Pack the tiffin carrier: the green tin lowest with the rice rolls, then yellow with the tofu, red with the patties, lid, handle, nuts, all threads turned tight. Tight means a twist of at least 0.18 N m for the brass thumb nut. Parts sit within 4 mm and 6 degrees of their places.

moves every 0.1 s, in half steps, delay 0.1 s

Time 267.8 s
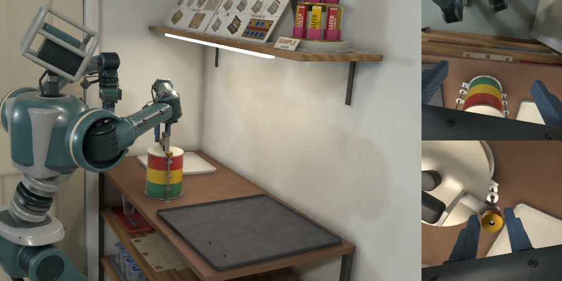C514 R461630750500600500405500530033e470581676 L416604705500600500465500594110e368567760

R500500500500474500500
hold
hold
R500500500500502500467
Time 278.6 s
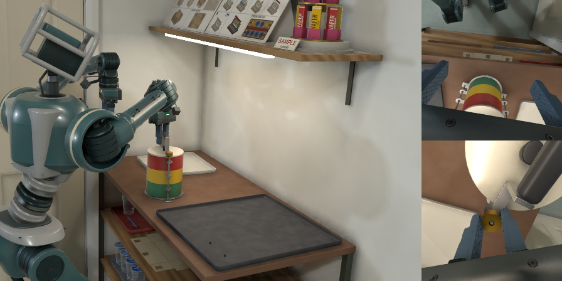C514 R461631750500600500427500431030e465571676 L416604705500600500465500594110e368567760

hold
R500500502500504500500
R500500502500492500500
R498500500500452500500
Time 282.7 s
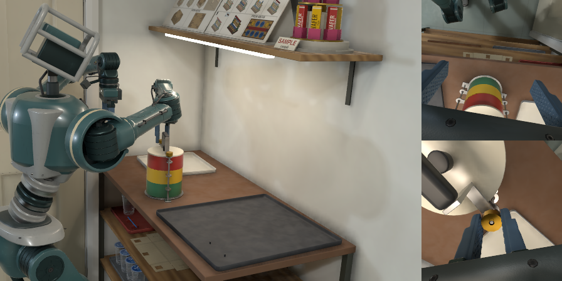C514 R461630750500600500402500519024e470581676 L416604705500600500465500594110e368567760

R500500500500530500500
R500500500502554500500
R500500500502566500500e500488498
R500500500500570498500
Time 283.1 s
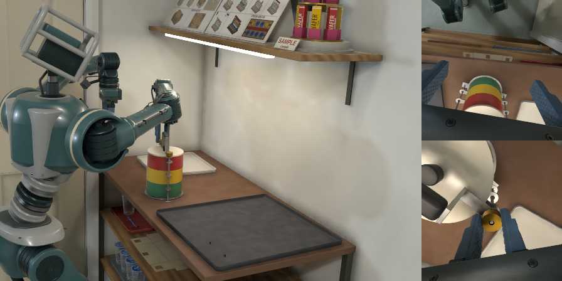C514 R461630750500600501413499550024e470580676 L416604705500600500465500594110e368567760

R500500500500570498500
R500500500500570498500
R500500500500570500500
R500500500500570498500
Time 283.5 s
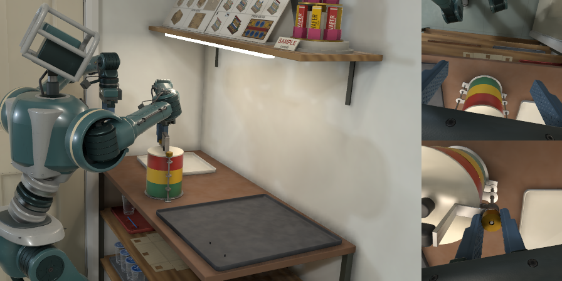C514 R461630750500600500450500587024e469579676 L416604705500600500465500594110e368567760

R500500500502570499500
R500500500502568499500
R500500500500570500500
R500500500500570500500
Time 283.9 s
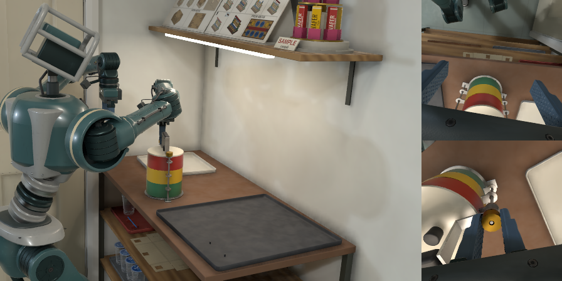C514 R461630750500600500500500600023e469579676 L416604705500600500465500594110e368567760

R500500500502568499500
R500500500502568499500
R500500500502570499500
R500500500502572499500
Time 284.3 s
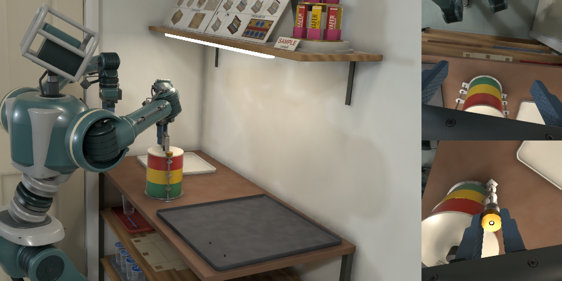C514 R461630750500600500549500587023e469578676 L416604705500600500465500594110e368567760

R500500500502570499500
R500500500502568499500
R500500500502568499500
R502500500502570499500
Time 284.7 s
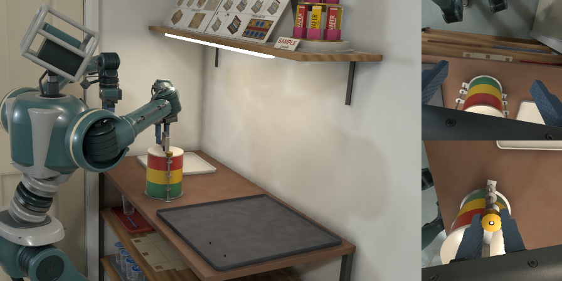C514 R460631750500600500586500552023e469577676 L416604705500600500465500594110e368567760

R502500500500570498500
R502500500500570498500
R502500500500570498500
R502500500501570496500e494486499
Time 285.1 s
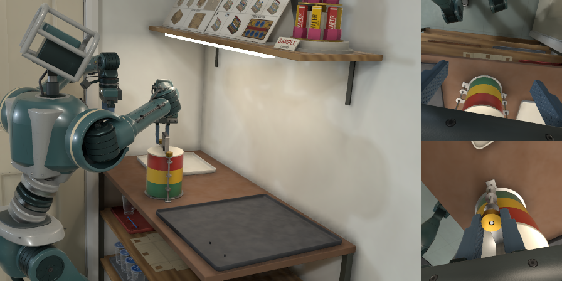C514 R460631750499600500600501502023e468577676 L416604705500600500465500594110e368567760

R502500500501570496500
R502500500501570496500
R502500500501568496500
R502500500501570496500
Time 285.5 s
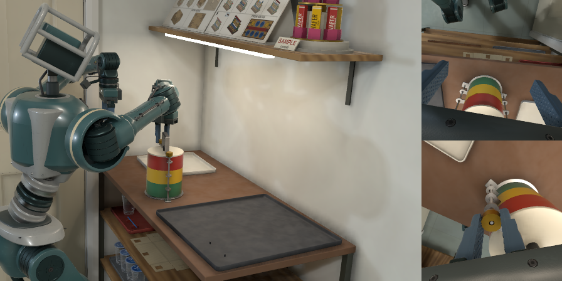C514 R460630750499600500588501453023e468575676 L416604705500600500465500594110e368567760

R502500500501570496500
R502500500501570496500
R502500499501570496500
R502500499500570498500
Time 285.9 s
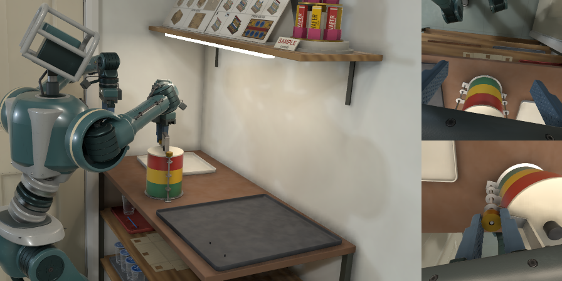C514 R460630750499600500553501415023e467574675 L416604705500600500465500594110e368567760

R502500499500570498500
R502500499500566498500
R502500499500550498500
R502500499500534498500
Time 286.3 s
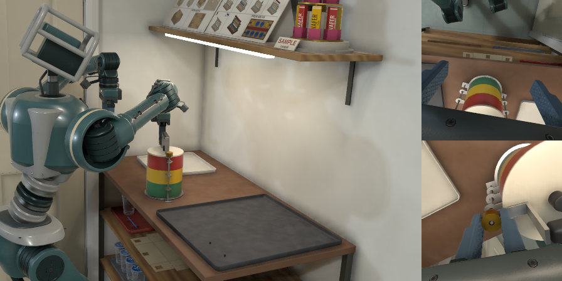C514 R460630750499600500510500401023e467573675 L416604705500600500465500594110e368567760

R502500499500526498500
R502500499500524498500
R502500499500524498500
R500500500500492500500
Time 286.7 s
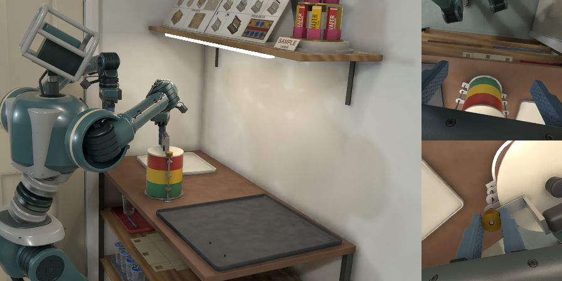C514 R460630750500600501492501400023e467572675 L416604705500600500465500594110e368567760

hold
hold
hold
hold
R500500500500512500500
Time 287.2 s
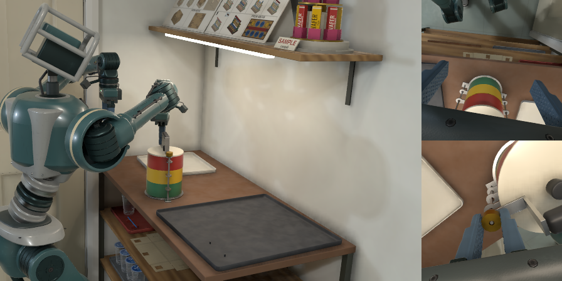C514 R460630750500600501499501400023e467573675 L416604705500600500465500594110e368567760

R500500500500524500500
R500500500500530500500
R500500500500530500500
R500500500500530500500
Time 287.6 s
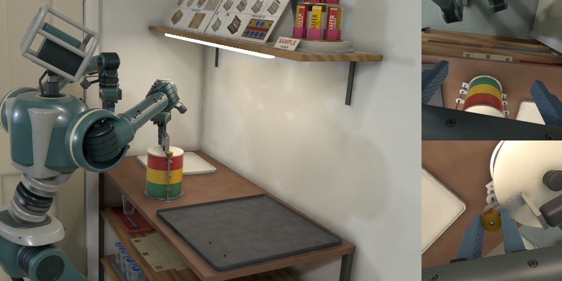C514 R460630750500600500481500402023e466572676 L416604705500600500465500594110e368567760

R500500500500528500500
R500500500500522500500
R500500500500516500500
R500500500500514500500
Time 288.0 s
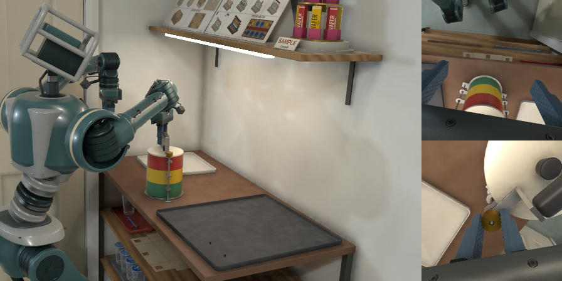C514 R460630750500600500466500406023e466572676 L416604705500600500465500594110e368567760

R500500498500512500500
R500500498500512500500
R500500498500512500500
R500500500500498500500
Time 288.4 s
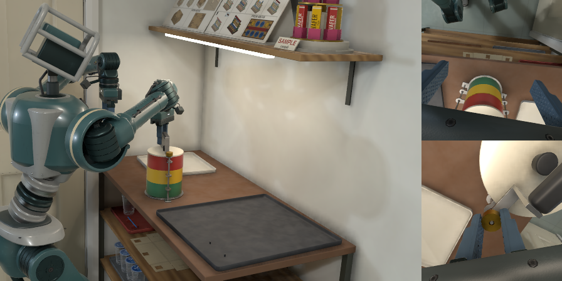C514 R460630750499600500459500409023e466572675 L416604705500600500465500594110e368567760

hold
hold
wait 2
R500500500500506500500
R500500500500514500500
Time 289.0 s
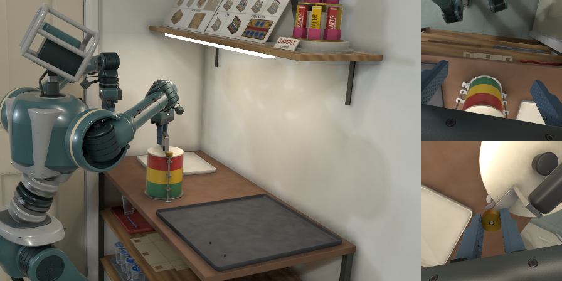C514 R460630750499600500460500408023e466572676 L416604705500600500465500594110e368567760

R500500500500520500500
R500500500500520500500
hold
R500500500500506500500
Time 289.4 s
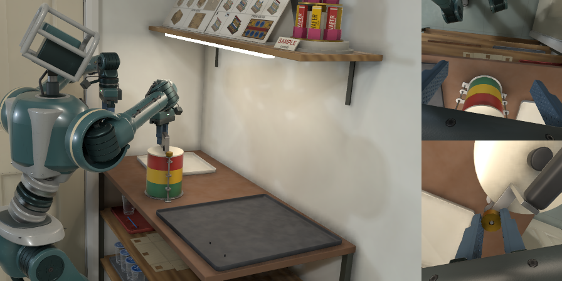C514 R460630750499600500451500413023e466572676 L416604705500600500465500594110e368567760

hold
hold
R500500500500504500510
hold
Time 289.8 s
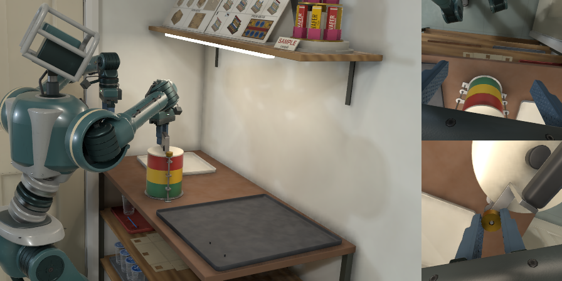C514 R460630750499600501450500413024e466572676 L416604705500600500465500594110e368567760

hold
hold
hold
hold
R500468500
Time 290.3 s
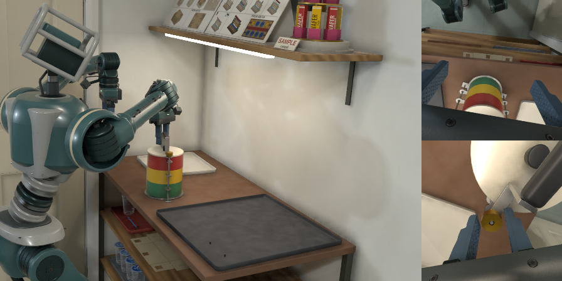C514 R460630750499600501449500414033e466572676 L416604705500600500465500594110e368567760

R500436498500496500500
R501424494500482500500
R503434488500466500500
R507454481498446500500
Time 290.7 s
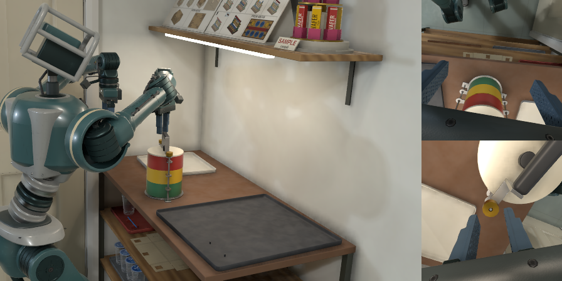C514 R461616749499600501460500408033e465566674 L416604705500600500465500594110e368567760

R508472475498430500500
R509484471500422500500
R507492471500418502500
R508496469498416501500
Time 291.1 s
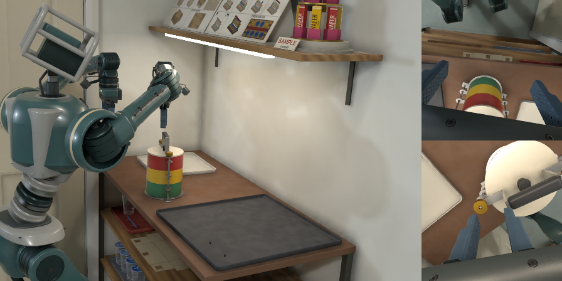C514 R462612743500600501515501401033e470563669 L416604705500600500465500594110e368567760

R508500469498416501500
R510500469500414502500
R510500469500414500500
R507500471498414500500
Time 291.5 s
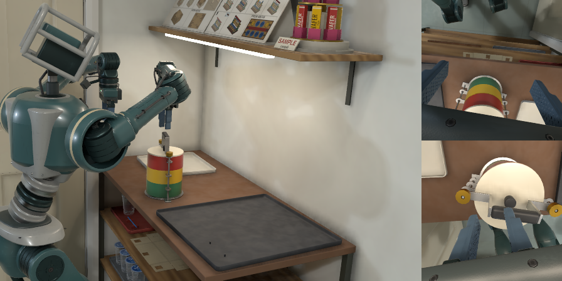C514 R464612736500600501571501429033e478563663 L416604705500600500465500594110e368567760

R507500471498414501500
R509500471498416501500
R510500469498416501500
R508500469500416500500e525502473
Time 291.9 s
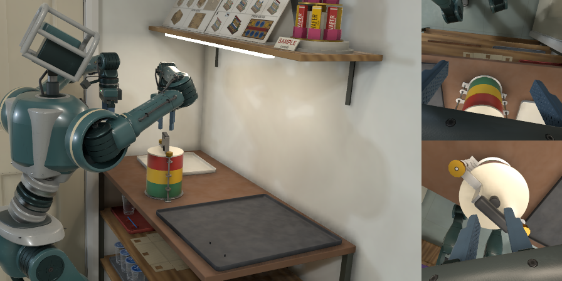C514 R466612730500600500599500485033e483565658 L416604705500600500465500594110e368567760

R508500469500414502500e523500473
R508500469498416501500e522506477
R508500469498414500500
R509500471500414500500
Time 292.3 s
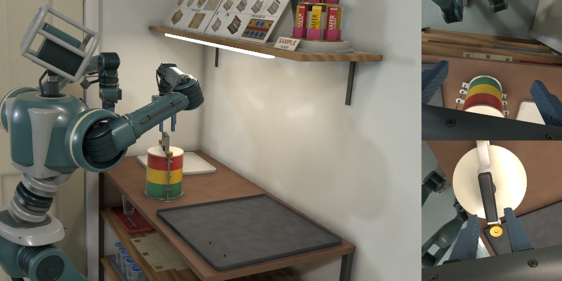C514 R467612723500600500589500547033e489566652 L416604705500600500465500594110e368567760

R509500471498416501500
R508500469498416501500
R508500469498416501500
R510502469498416500500
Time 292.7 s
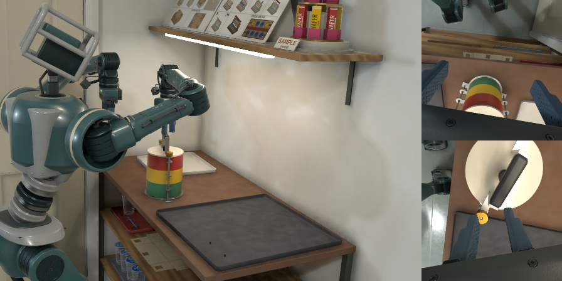C514 R469612716500600500544500590033e493569647 L416604705500600500465500594110e368567760

R509506471498416500500
R507512473498422501500
R506518477498430501500
R505528481500444502500
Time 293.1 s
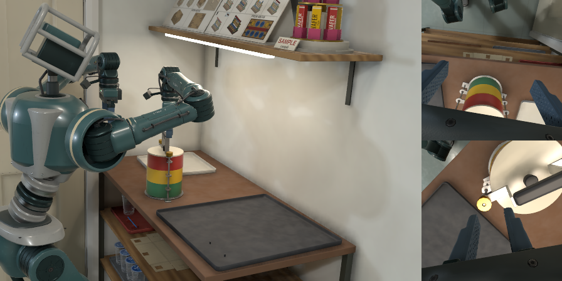C514 R470615710500600500488500599033e497573643 L416604705500600500465500594110e368567760

R504538484500458500500
R502546490500478500500e508516492
R501548496500492500500
R500532500500498500500
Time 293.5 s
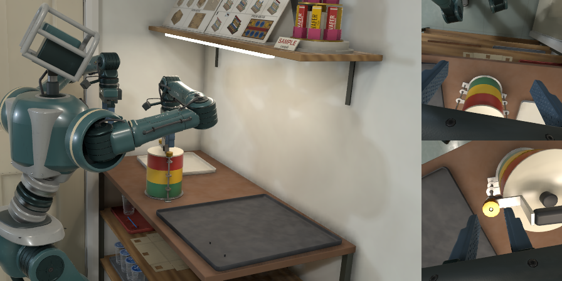C514 R471624708500600500468500595033e499577640 L416604705500600500465500594110e368567760

hold
hold
hold
R500504498
R500510498
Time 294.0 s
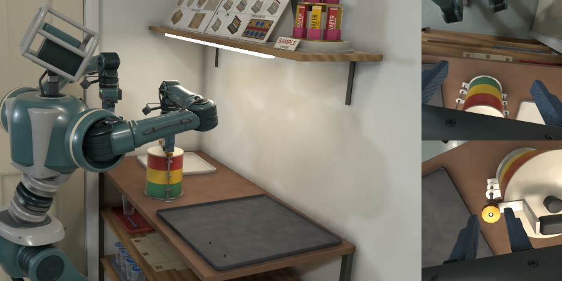C514 R471625708500600500468500595033e500578640 L416604705500600500465500594110e368567760

R500518498
R500522500
R500520500
R500514500
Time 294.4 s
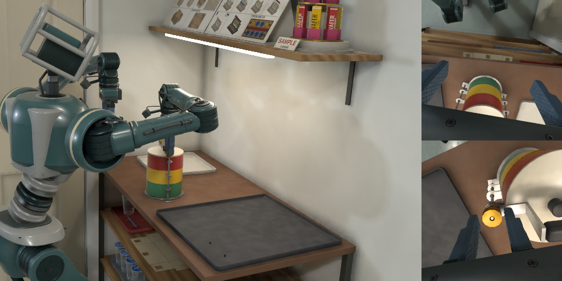C514 R471629708500600500468500595033e500580640 L416604705500600500465500594110e368567760

hold
hold
R500500500500500500467
hold
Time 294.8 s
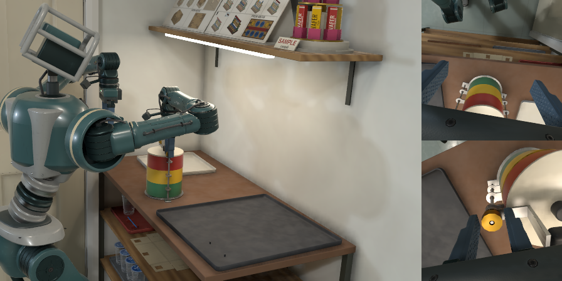C514 R471631708500600500468500595032e500580640 L416604705500600500465500594110e368567760

hold
hold
R500500500500504500500
R500500500500530500500
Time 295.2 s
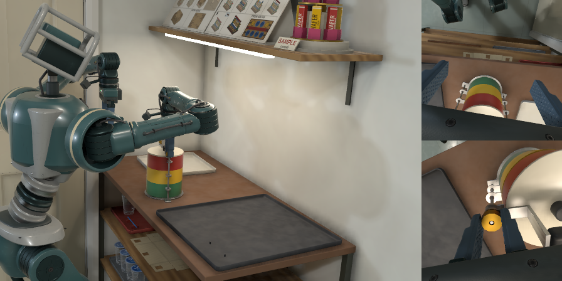C514 R471631708500600500468500595024e500580640 L416604705500600500465500594110e368567760

R500500500500556500500
R500500500500568500500
R500500500500568500500
R500500500500552498500
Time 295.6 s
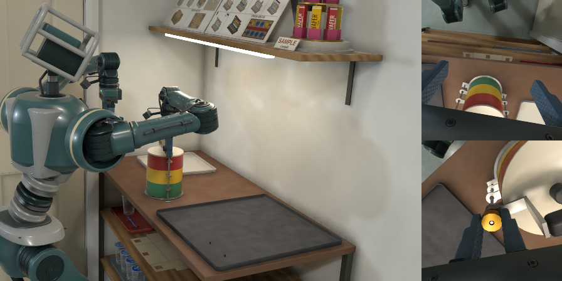C514 R471631708500600500508500600024e500580640 L416604705500600500465500594110e368567760

R500500498500534498500
R500500498502526500500
R500500500502524500500
R500500500500498500500
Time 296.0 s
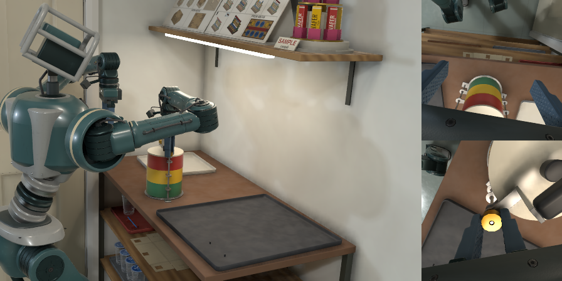C514 R471631708500600500533500594024e500579640 L416604705500600500465500594110e368567760

hold
hold
hold
hold
R500500500500512500500
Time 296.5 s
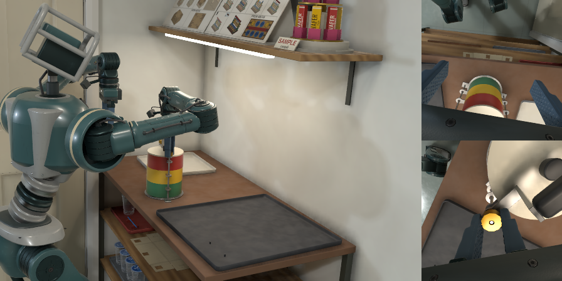C514 R471631708500600500530500595024e500579640 L416604705500600500465500594110e368567760

R500500500500524500500
R500500500500530500500
R500500500500530500500
R500500500500530500500
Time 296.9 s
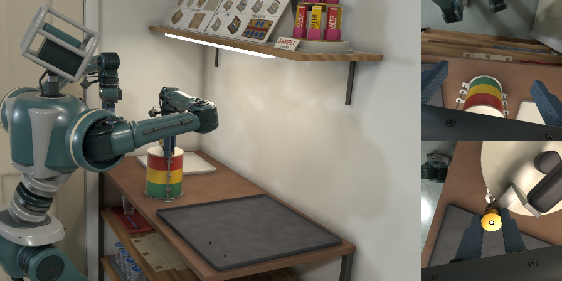C514 R471631708500600500545500589024e500579640 L416604705500600500465500594110e368567760

R500500500500528500500
R500500500500522500500
R500500500500516498500
R500500500500512498500
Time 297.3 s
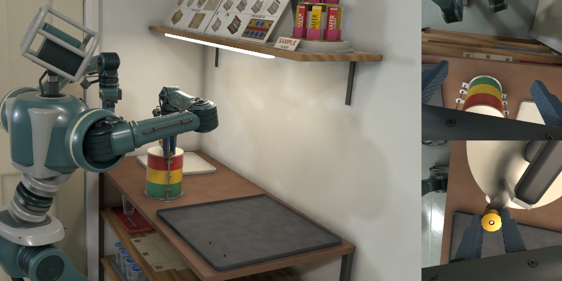C514 R471631708500600499560501580024e500579640 L416604705500600500465500594110e368567760

R500500500500510500500
R500500500500510500500
R500500500500512500500
R500500500500512500500
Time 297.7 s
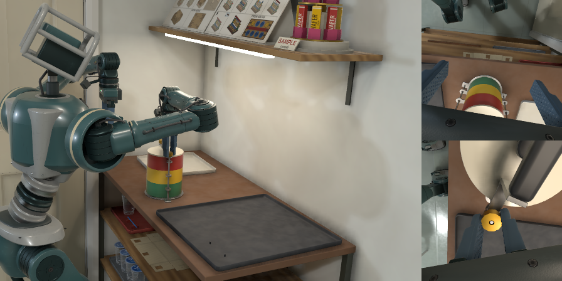C514 R471631708500600499566501575024e500579640 L416604705500600500465500594110e368567760

R500500500500510500500
R500500500500510500500
R500500500500510500500
R500500500500510500500
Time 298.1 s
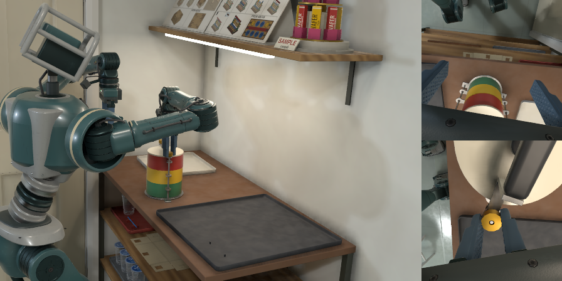C514 R471631708500600499571501570024e500578640 L416604705500600500465500594110e368567760

R500500500500512498500
R500500500500512498500
R500500500500510500500
R500500500500510500500
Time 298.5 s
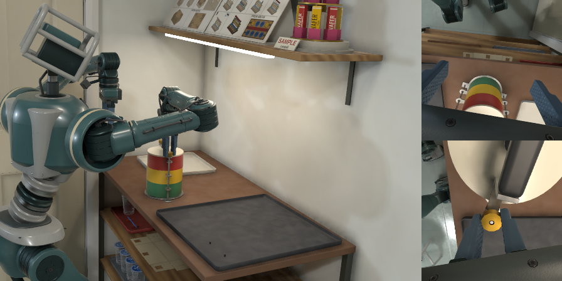C514 R471631708500600499576501565024e500578640 L416604705500600500465500594110e368567760

R500500500502512500500
R500500500502512500500
R500500500500512498500
R500500500500518498500
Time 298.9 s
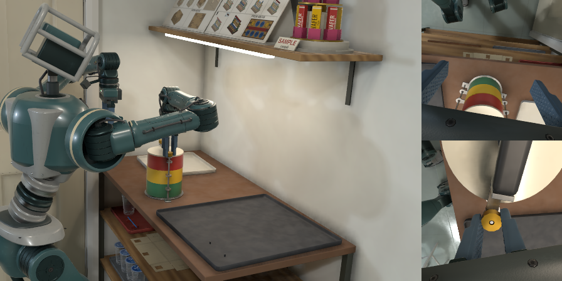C514 R471631708500600500581500559024e500578640 L416604705500600500465500594110e368567760

R500500500500524500500e498490500
R500500500500522500500
R500500500500516500500
R500500500500512500500
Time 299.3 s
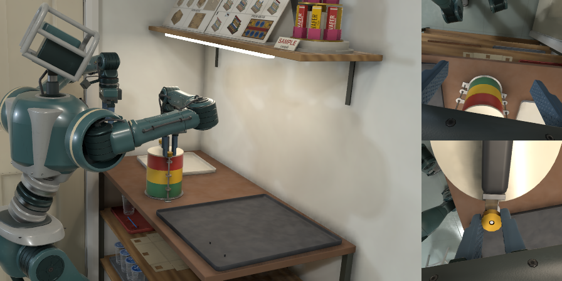C514 R471631708500600499588501547024e499577640 L416604705500600500465500594110e368567760

R500500500500510500500
R500500500500510498500
R500500500500512498500
R500500500500512500500
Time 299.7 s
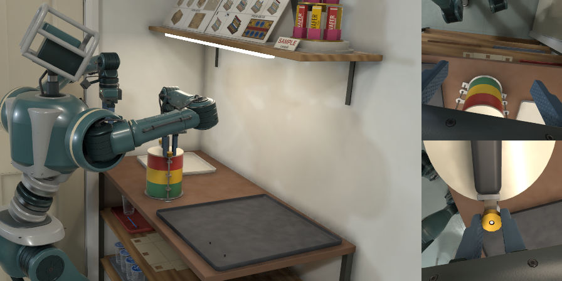C514 R471631708500600499592500540024e499577640 L416604705500600500465500594110e368567760

R500500500500510500500
R500500500500510500500
R500500500500512500500
R500500500500512500500
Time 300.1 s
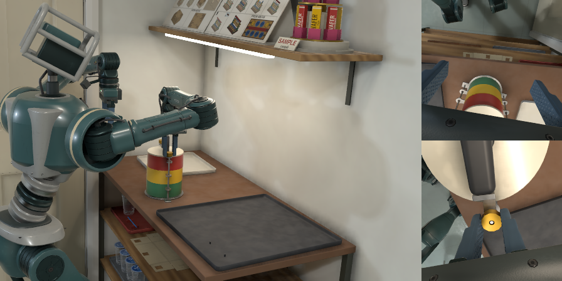C514 R471631708500600499594500534024e499576640 L416604705500600500465500594110e368567760

R500500500500512500500
R500500500500518498500
R500500500500526498500
R500500500500530498500
